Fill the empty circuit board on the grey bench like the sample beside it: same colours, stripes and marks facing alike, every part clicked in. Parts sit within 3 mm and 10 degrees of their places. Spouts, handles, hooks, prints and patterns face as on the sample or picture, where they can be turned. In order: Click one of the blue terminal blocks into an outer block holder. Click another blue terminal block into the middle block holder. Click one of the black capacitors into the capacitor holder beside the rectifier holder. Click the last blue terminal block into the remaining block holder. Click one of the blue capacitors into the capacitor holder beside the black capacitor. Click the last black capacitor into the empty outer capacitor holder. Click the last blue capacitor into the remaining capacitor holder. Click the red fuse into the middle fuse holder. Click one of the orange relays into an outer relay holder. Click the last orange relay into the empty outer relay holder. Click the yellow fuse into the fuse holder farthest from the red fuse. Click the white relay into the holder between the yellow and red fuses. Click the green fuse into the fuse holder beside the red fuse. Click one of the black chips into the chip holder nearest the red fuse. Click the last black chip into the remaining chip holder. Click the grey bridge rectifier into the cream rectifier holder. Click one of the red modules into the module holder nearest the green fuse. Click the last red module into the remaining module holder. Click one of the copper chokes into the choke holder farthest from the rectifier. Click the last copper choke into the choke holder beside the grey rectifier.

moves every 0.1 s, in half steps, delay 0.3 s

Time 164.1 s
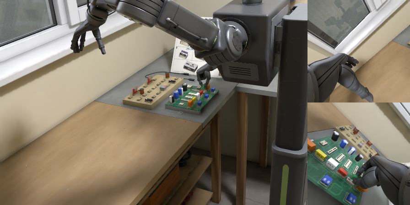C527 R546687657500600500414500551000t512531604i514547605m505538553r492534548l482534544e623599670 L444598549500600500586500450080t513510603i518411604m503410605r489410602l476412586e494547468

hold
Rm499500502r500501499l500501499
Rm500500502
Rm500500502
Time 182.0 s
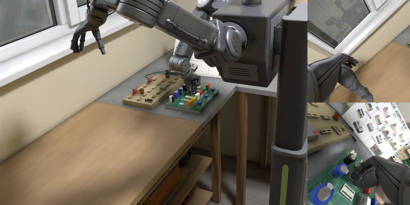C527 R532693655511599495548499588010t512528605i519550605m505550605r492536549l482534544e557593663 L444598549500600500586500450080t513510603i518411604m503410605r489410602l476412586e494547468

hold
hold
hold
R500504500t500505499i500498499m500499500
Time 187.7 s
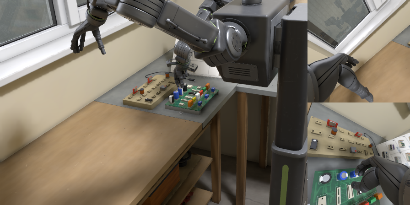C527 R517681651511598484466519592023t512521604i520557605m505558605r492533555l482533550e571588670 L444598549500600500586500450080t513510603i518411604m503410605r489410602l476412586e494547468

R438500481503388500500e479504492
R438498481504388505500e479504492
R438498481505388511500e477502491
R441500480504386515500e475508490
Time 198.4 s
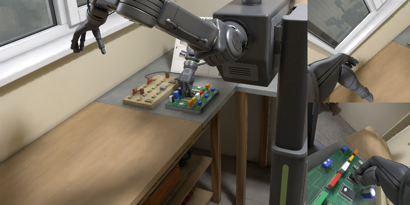C527 R528691647500600500448500415000t512539603i520539604m504540603r491535548l482535543e599606673 L444598549500600500586500450080t513510603i518411604m503410605r489410602l476412586e494547468

R502476501t502503497i501504500m500506500r500499502l500500501
R490460508500516500500t501482501i502519502m500519503r500499505l501498505
R471448524500544500500t500474502i502523502m500523503r500498507l501498506
R453452540500574500500i500519501m500518502
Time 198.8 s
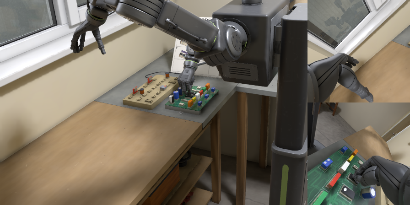C527 R528691647500600500448500415000t512539603i520539604m504540603r492536547l482535543e599606673 L444598549500600500586500450080t513510603i518411604m503410605r489410602l476412586e494547468

R440464551500594500500i499510499r500500504l500500503
R432478555500604500500t500496500e485474504
R428488557499610502500i499500499m501500499r500500501e476486503
R427494559499610502500e468504500
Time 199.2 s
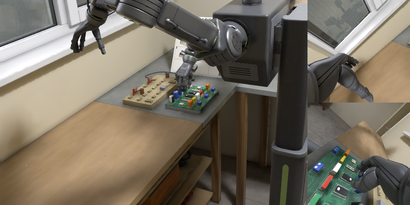C527 R524684650500600500433500426031t513518604i522561607m505562606r492534554l483533549e602603674 L444598549500600500586500450080t513510603i518411604m503410605r489410602l476412586e494547468

R426496558500612503500
R427498559500612503500
R427500559502610504500
R436506553504596505500
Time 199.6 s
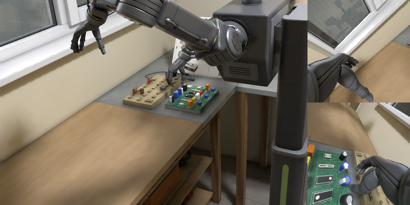C527 R513682660502600500403502474037t513514604i520564605m505564605r492534556l482533550e599601674 L444598549500600500586500450080t513510603i518411604m503410605r489410602l476412586e494547468

R453516540504572505500
R471520524503546502500
hold
R497508505502512501500
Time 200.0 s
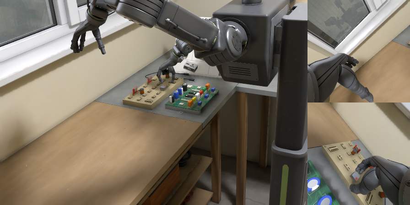C527 R502682669501600499405502531037t513514604i520564605m506564605r492534556l482533550e592607673 L444598549500600500586500450080t513510603i518411604m503410605r489410602l476412586e494547468

hold
hold
hold
hold
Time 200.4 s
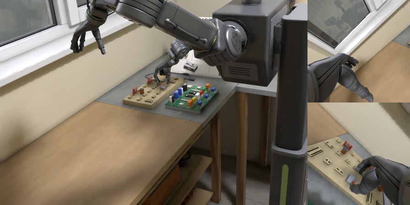C527 R498684672500600500413500550037t513514604i520564605m506564605r492534556l482533550e588610672 L444598549500600500586500450080t513510603i518411604m503410605r489410602l476412586e494547467

R501508498
R501516498
R501526498
R501528498
R501526498
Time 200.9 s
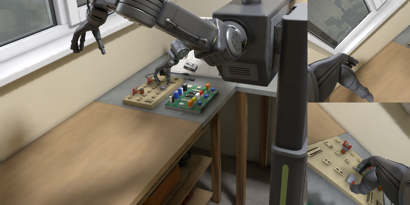C527 R498685672500600500414500551037t513514604i520564605m506564605r492534556l482533550e588611671 L444598549500600500586500450080t513510603i518411604m503410605r489410602l476412586e494547467

R501520498
R501512498
R503506500
hold
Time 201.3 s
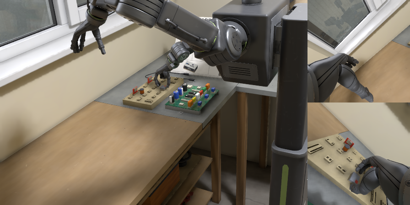C527 R498689672500600500414500551037t513514604i520564605m506564605r492534556l482533550e587613671 L444598549500600500586500450080t513510603i518411604m503410605r489410602l476412586e494547467

hold
hold
Rt500505500i500495500m500496500
hold
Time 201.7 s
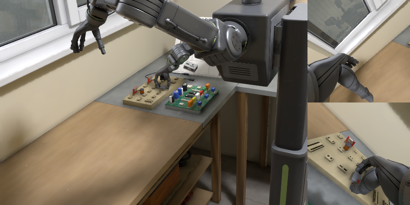C527 R498691672500600500414500550037t513514604i520564605m506564605r492534556l482533550e586614670 L444598549500600500586500450080t513510603i518411604m503410605r489410602l476412586e494547467

Rt500505500i500495500m500496500
Rt500504500i500495500m500496500
Rt500504500i500495500m500496500
Rt500504500i499500500m500496500
Rt500499500m500498500
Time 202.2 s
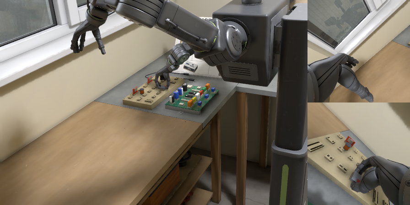C527 R498691672500600500414500550027t513519604i520558605m506560605r492534556l482533550e586614670 L444598549500600500586500450080t513510603i518411604m503410605r489410602l476412586e494547467

Rt500504499i499497499
Rt500509498i500494499m500497499r500500498l500500498
Rt501511498i500493499m499496499
R501492498m499495498r500500497
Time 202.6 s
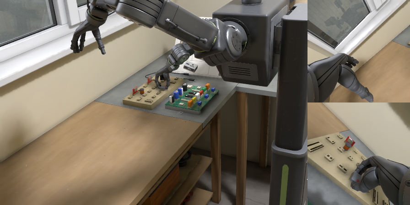C527 R498691672500600500414500550025t513520605i520558605m506557605r492534556l482533550e586614670 L444598549500600500586500450080t513510603i518411604m503410605r489410602l476412586e494547467

R501480498l501500498
R512462501i499493498m500495498r500500498e510474510
R532442503t501510497r500500498l501500498
R560440508
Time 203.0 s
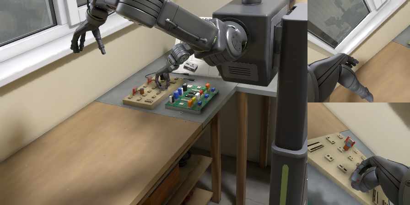C527 R498690672500600500414500551022t513522604i520557606m505557605r492534553l482533548e586614670 L444598549500600500586500450080t513510603i518411604m503410605r489410602l476412586e494547467

R590454511i499494499m500496499r500500498l500500498
R607474514
R618492516r500500498l500500498
R616512515
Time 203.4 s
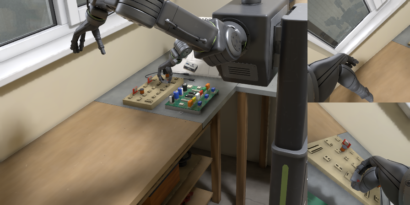C527 R503683673499600500414499551022t513521604i520556605m505557605r492534551l483533546e591609672 L444598549500600500586500450080t513510603i518411604m503410605r489410602l476412586e494547467

R607532514
R585546511r500501499l500501499
R555548505
R528538502
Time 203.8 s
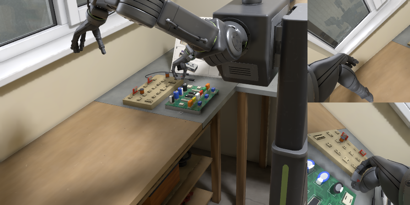C527 R521682675499600500414499551022t513522604i520556606m505557605r492533549l483533544e607604673 L444598549500600500586500450080t513510603i518411604m503410605r489410602l476412586e494547467

hold
R504510498t501510498r499501499l500501500
hold
hold
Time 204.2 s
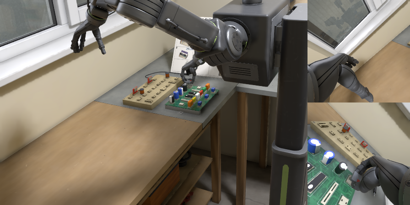C527 R530689676500600500414500550022t513522604i520556606m505557605r492534548l482534543e614604672 L444598549500600500586500450080t513510603i518411604m503410605r489410602l476412586e494547468

hold
hold
hold
hold
hold
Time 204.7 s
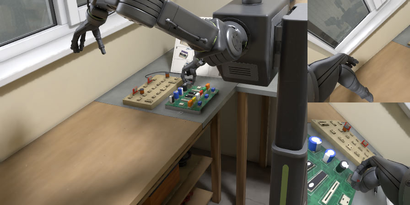C527 R530690676500600500414500550022t513522604i520556606m505557605r491535547l482535543e614605672 L444598549500600500586500450080t513510603i518411604m503410605r489410602l476412586e494547468

R501496498
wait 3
R501502498496502502500
R501504498495504504500
R501508498
R501512498
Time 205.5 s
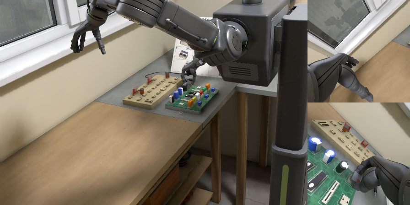C527 R530689676500600500414500551022t513522604i520556606m505557605r491535547l482535543e614605672 L444598549500600500586500450080t513510603i518411604m503410605r489410602l476412586e494547468

R501514498
R501514498
hold
R501504498
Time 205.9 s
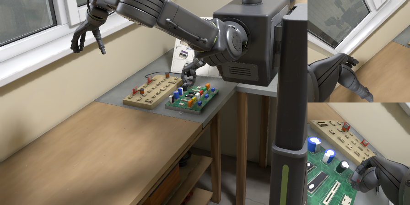C527 R530691676498600497415500552022t513522604i520556606m505557605r491535547l482535543e614605671 L444598549500600500586500450080t513510603i518411604m503410605r489410602l476412586e494547468

hold
hold
R501508498t502513496i499492497m500495498r500501500
R501514498t503522493i498488496m500490497
R501522498t503529489i498485495m499487495
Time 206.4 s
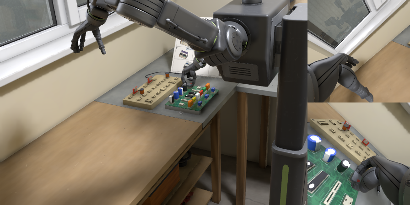C527 R530692676498600498415499552022t513522604i520556606m505557605r491535547l482535543e613606671 L444598549500600500586500450080t513510603i518411604m503410605r489410602l476412586e494547468

R501528498i498485495
R501528498
R503526500
R503514500t504529489r500500499
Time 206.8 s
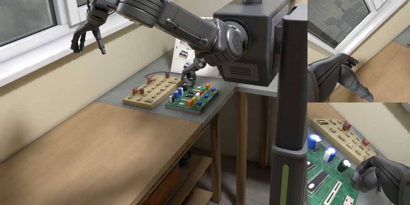C527 R530693676498600498415499552021t512522604i519555605m505555604r491536548l482535543e613607671 L444598549500600500586500450080t513510603i518411604m503410605r489410602l476412586e494547468

R504500501
R503498500
hold
hold
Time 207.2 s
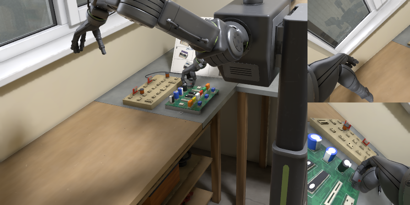C527 R530693676497600498415499552020t512522604i519555605m504555604r491536547l482535543e612607671 L444598549500600500586500450080t513510603i518411604m503410605r489410602l476412586e494547468

hold
hold
hold
R501498498
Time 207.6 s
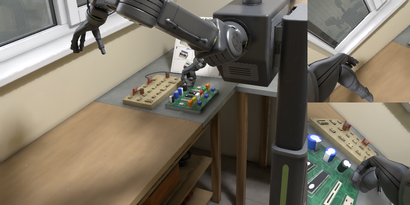C527 R530693676498600498415500552021t512522604i519555605m505555604r491536547l482535543e613607671 L444598549500600500586500450080t513510603i518411604m503410605r489410602l476412586e494547468

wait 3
R501500498t502518494i499491497m500492497
R503502500t500503500i500498500m500499500
Rt500499500i500501500m500501500
Rt500499500i500501500m500501500
Rt500499500i500502500m500502500
Rt500498500i500502500m500502500
Rt500495500i500505500m500505500r500500501l500500501
Rt501496500r500499503l501498503
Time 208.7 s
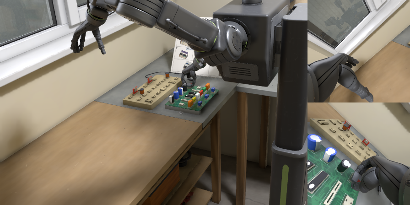C527 R530693676498600498415500552024t512520605i519557605m505557605r491536547l482535543e613607671 L444598549500600500586500450080t513510603i518411604m503410605r489410602l476412586e494547468

Rt501498500r500497504l500498504
Ri501501500r500499505l500499502
R501496498m501500500l500500501
R501492498r500501503l500500501
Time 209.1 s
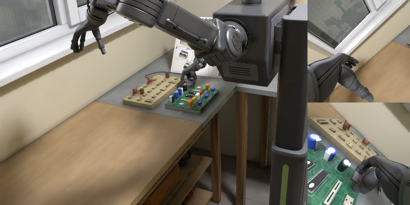C527 R530693676498600497415500552032t512516605i519561605m505562605r492535548l482534544e613607671 L444598549500600500586500450080t513510603i518411604m503410605r489410602l476412586e494547468

R501482498r500500502
R501466498r500500502l500500501
R501458498l501500501
R501466498l501500501
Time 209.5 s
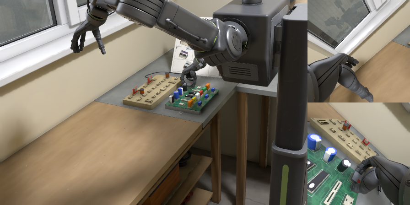C527 R530693676498600497415500552034t513516605i520562605m505562605r492534553l482533547e613607671 L444598549500600500586500450080t513510603i518411604m503410605r489410602l476412586e494547468

R501480498l500500501
Rl500500502
hold
hold
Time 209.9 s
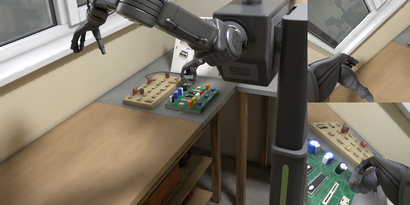C527 R530688676498600498415500552034t513516605i520562605m506562605r492534555l482533548e615604671 L444598549500600500586500450080t513510603i518411604m503410605r489410602l476412586e494547468

R500484500t500505500i500495500m500496500
R494472498t500510500m500491500
R466464493t500505500i500495500m500493500
R431464486t500505500i500495500
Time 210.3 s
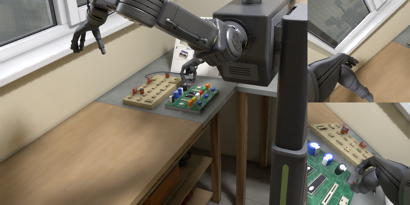C527 R530687676498600497415500552033t513516605i520562605m506562605r492534555l482533550e616604671 L444598549500600500586500450080t513510603i518411604m503410605r489410602l476412586e494547468

R399474481501500498500t500501500i500497500
R380486477t500507498i499497499m500497499l500500499
R369494474t500501500i500498500m500498500l501500500e380530501
R367496473503498500500t500506498i499496499m500498499
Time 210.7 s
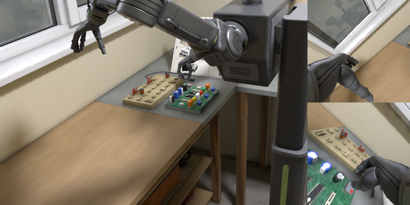C527 R524682675498600497415500552019t513523605i520555605m506555605r492534555l482533550e613604672 L444598549500600500586500450080t513510603i518411604m503410605r489410602l476412586e494547468

R367496473t501514495i499492498m499494498r500500498l500500498
R367496473t500501500i500499500m500499500r500499500l500499500
R367496473t501506498i500497499m500497499r500500499l500500499
R367498473t500494502i501503501m500502501r500500501l500500501
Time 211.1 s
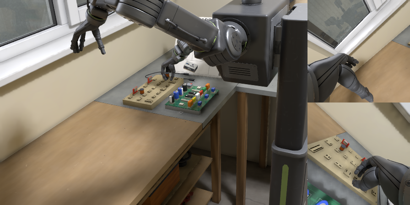C527 R503681672499600498414500552011t513528603i519552605m506552604r492534555l483533550e596608673 L444598549500600500586500450080t513510603i518411604m503410605r489410602l476412586e494547468

R371498476503500500500t499493502i501503501m500502501r500500501
R378498476m500503502l500500501e380508445
R400498479
R428498484
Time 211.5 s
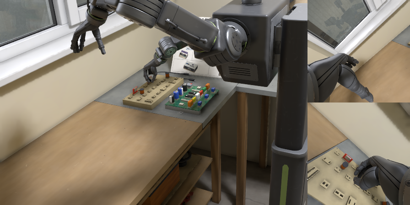C527 R482681668500600498414501551005t513532602i520550604m505550604r492534555l482533549e576612669 L444598549500600500586500450080t513510603i518411604m503410605r489410602l476412586e494547468

R460496491
R483498496502498501500
R496498499
hold
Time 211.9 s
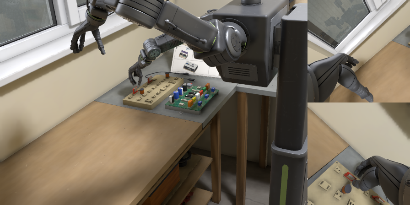C527 R466681665500600499414501551013t512526604i520552605m505552605r492534555l482533550e560613661 L443599549500600500586500450080t513510603i518411604m503410605r489410602l476412586e494547467

hold
hold
R503508500
R503518500
R503530500
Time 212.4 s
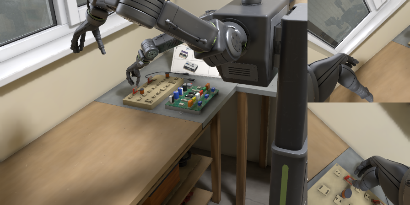C527 R465680665500600500414500551014t512526604i520552605m505552605r492534555l482533550e557613660 L444598549500600500586500450080t513510603i518411604m503410605r489410602l476412586e494547467

R501534498
R501530498
R502522501
R503514500
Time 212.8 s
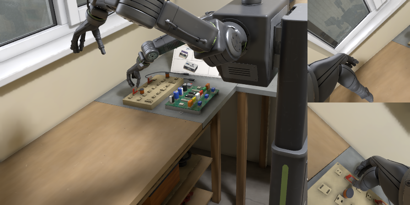C527 R465684665500600500414500551014t512526604i520552605m505552605r492534555l482533550e557615659 L444598549500600500586500450080t513510603i518411604m503410605r489410602l476412586e494547467

hold
R503502500
hold
hold
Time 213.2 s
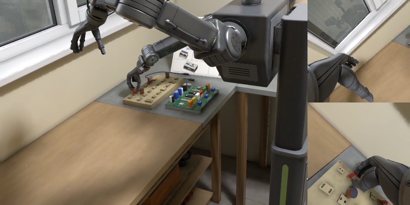C527 R464687665500600500414500550014t512526604i520552605m505552605r492534555l482533550e556617657 L444598549500600500586500450080t513510603i518411604m503410605r489410602l476412586e494547467

Rt500504500i500495500m500495500
hold
Rt500504500i500495500m500494500
Rt500504500i499495500m500494500
Rt500504500i499495500m500494500
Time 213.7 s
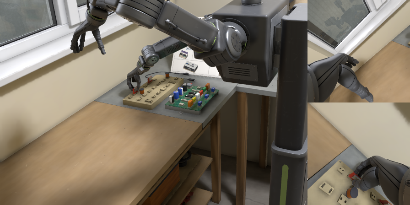C527 R464688665500600500414500551010t512528604i520550605m505550606r492534555l482533550e556617657 L444598549500600500586500450080t513510603i518411604m503410605r489410602l476412586e494547467

Rt500501500i499497500m500498499
Rt501506498i499498499m500498498r500500499l500500499
Rt502512496i499497498m499496497r500500497l500500498
R503492500l501500498
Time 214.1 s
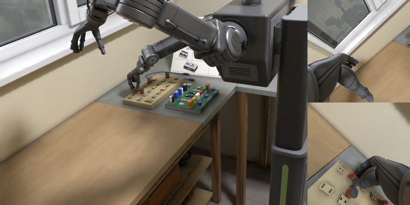C527 R464687665500600500414500551004t512529605i520545606m506545607r492534555l482533550e556617657 L444598549500600500586500450080t513510603i518411604m503410605r489410602l476412586e494547467

R503476500t501512496i499494498m499494497l501501498
R512454501500504500500r500500498l501501498
R527430499500514500500r500500498
R556430497500532500500r500500498l500500498e542466537
